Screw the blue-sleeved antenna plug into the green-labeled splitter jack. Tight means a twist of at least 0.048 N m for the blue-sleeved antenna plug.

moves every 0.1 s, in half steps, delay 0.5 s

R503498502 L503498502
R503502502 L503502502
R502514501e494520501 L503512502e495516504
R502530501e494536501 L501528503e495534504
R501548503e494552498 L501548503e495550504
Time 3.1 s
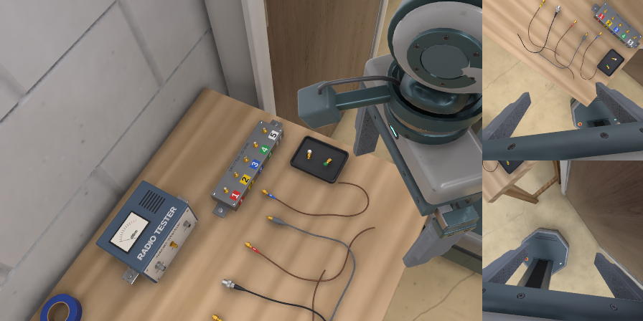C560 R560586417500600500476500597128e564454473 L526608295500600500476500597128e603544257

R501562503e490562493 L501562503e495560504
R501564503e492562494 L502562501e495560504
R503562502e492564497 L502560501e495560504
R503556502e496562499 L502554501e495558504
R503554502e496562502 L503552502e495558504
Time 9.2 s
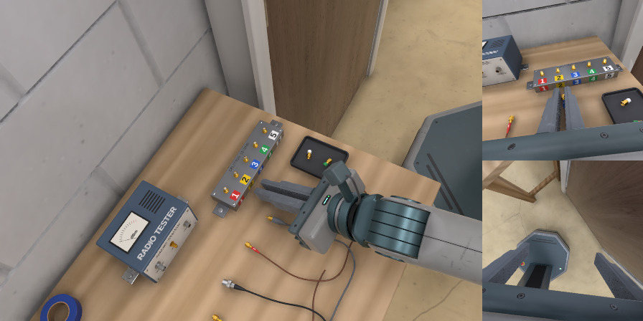C560 R560616417500600500477500597128e564484473 L486663327431552550558500581008e611607264

L501460506511482484500
L499444509519468472500e490482498
L499440512526458462500e485494507
L496442517531448456500
L495448518535442453500
L494458523537438450500
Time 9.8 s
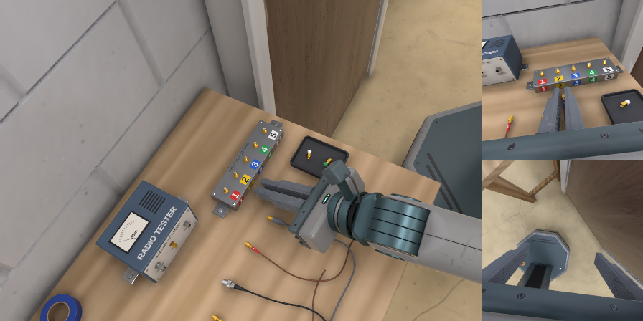C560 R560616417500600500476500597128e564484473 L486663327431553550558499582008e610607264

L496466524538438449500
L497472525538438446500
L499478526538438446500
L498482528536438447500
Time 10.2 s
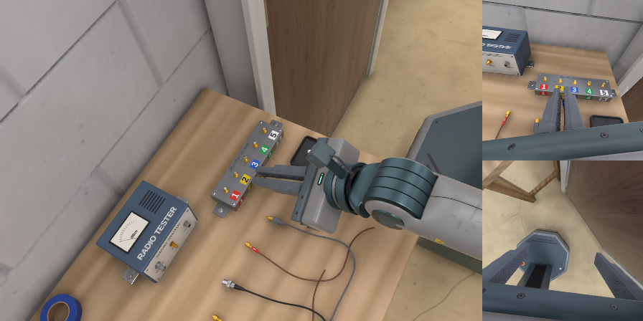C560 R560616417500600500476500597128e564484473 L486653329432561542534476591008e609605264

L501488527536438447500e444486549
L501490530538438449500e444484549
L501492530539438447500
L501496530539438447500
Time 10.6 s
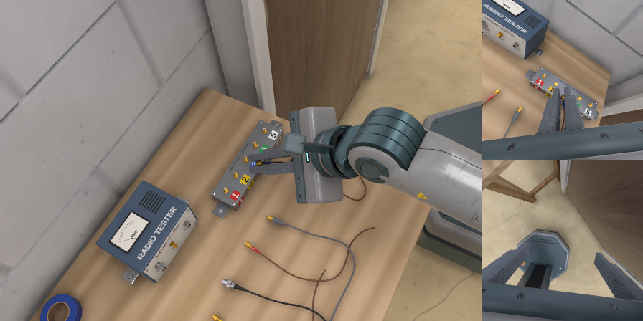C560 R560616417500600500477500597128e564484473 L485648333439571533493452588008e602604269

L501498530536438447500
L504504529536438447500
L506506531536438447500
L506510531536438447500
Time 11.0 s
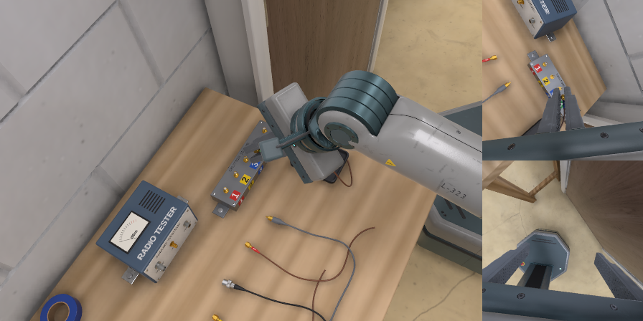C560 R560616417500600500476500597128e564484473 L484646336448580530455445570008e594602276

L504512529538438449500
L505520528538438449500
L505524528538438449500
L504528522532448457500
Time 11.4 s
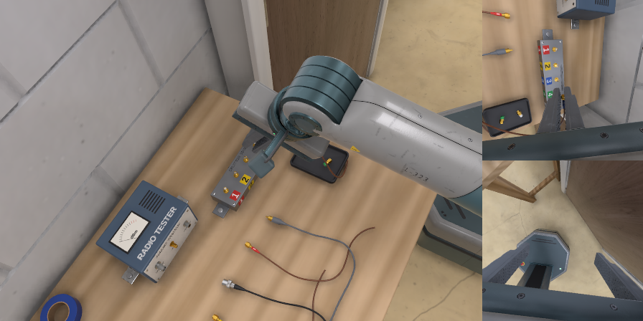C560 R560616417500600500477500597128e564484473 L484647341464587534417454532008e586601284

L504526515524460465500
L504518508515474479500
hold
hold
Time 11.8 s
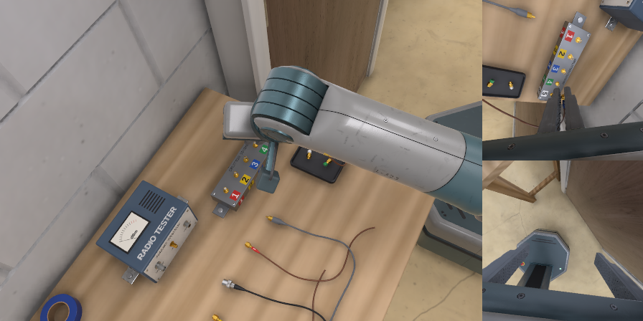C560 R560616417500600500476500597128e564484473 L485649346477588542403478493008e582602291

hold
hold
hold
hold
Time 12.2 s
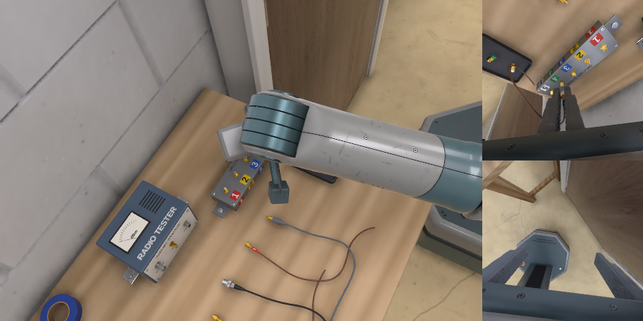C560 R560616417500600500476500597128e564484473 L485654348483585549405498470008e580604297

hold
L503498499
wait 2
L503506492501500498500
L504514488499500497500
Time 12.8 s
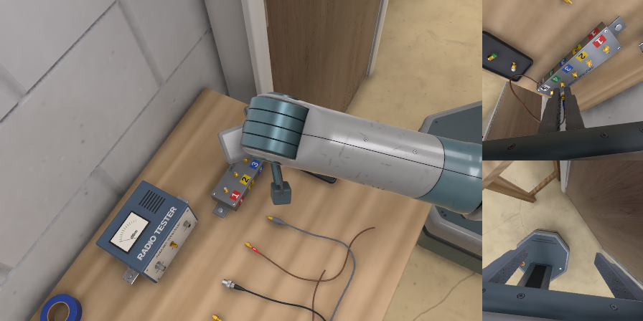C560 R560616417500600500477500597128e564484473 L485654348483585550405500469008e580604297

L504518488
L505516493
L504514498
L503510499
L502510501
L502508501
hold
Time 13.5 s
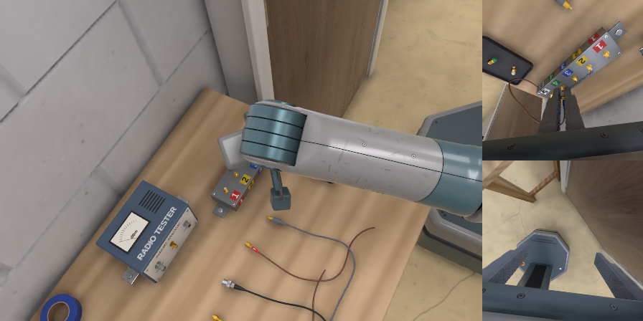C560 R560616417500600500477500597128e564484473 L485656347484585550405501469008e580604297

hold
L503500499498500499510
L502498501495494497509
L501496506475474480500e472478537
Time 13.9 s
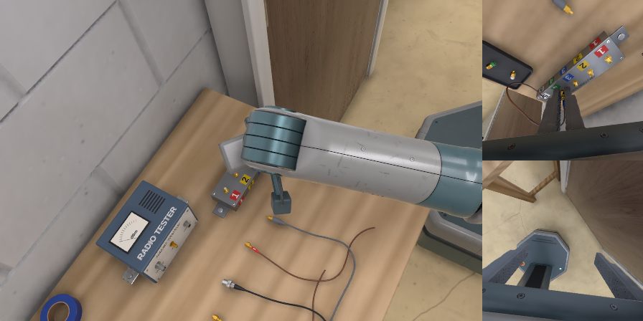C560 R560616417500600500477500597128e564484473 L485658346484585550405501469008e580605298

L502494508451448461500
L502494511433428453500
L498494510424420455483
L499492504438436469500
